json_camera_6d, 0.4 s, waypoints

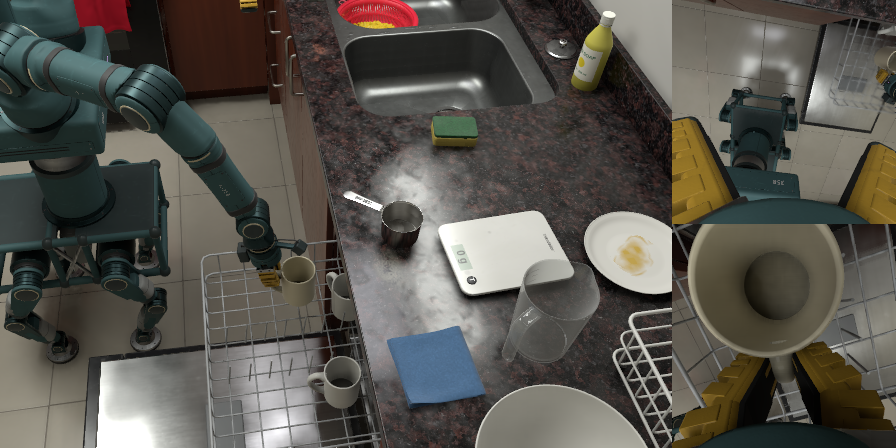R -145 114 1580, 14 65 75, 0 76 -65, 11. L -188 -480 1458, -3 66 75, 17 75 -64, 87. Camera 1413, 3 -66 -75
{"right": {"position": [-0.145, 0.114, 1.580], "rotation": [0.990, -0.092, -0.106, 0.000, 0.756, -0.654], "gripper": 0.011}, "left": {"position": [-0.188, -0.480, 1.458], "rotation": [0.985, -0.109, 0.132, 0.169, 0.747, -0.643], "gripper": 0.087}}

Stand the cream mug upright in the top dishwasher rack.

{"right": {"position": [-0.145, 0.149, 1.619], "rotation": [0.989, -0.097, -0.112, 0.000, 0.755, -0.656], "gripper": 0.006}, "left": {"position": [-0.188, -0.481, 1.458], "rotation": [0.985, -0.109, 0.133, 0.169, 0.747, -0.643], "gripper": 0.087}}
